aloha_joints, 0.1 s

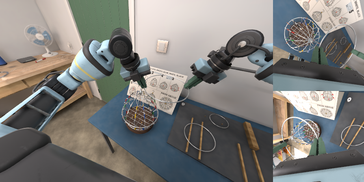R joints 121 33 -85 86 -73 78 -138, 561 -95 327, 11 41 -90, 23 -89 -38, 4. L joints 99 33 -54 108 79 -98 85, 505 104 325, 29 -32 -90, 22 -90 39, 3. Torso joints 457. Base. Head 18 40. Camera 164 28 583, 73 24 -64, 31 -95 0
[1.727, 0.567, -0.941, 1.891, 1.382, -1.708, 1.485, 0.03, 2.107, 0.574, -1.482, 1.493, -1.270, 1.355, -2.417, 0.03, 0.457, 0.000, 0.000, 0.000, 0.315, 0.700]

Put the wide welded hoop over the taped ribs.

[1.730, 0.565, -0.945, 1.891, 1.378, -1.714, 1.496, 0.00, 2.107, 0.578, -1.484, 1.494, -1.275, 1.355, -2.411, 0.00, 0.457, -0.001, 0.023, 0.041, 0.316, 0.699]
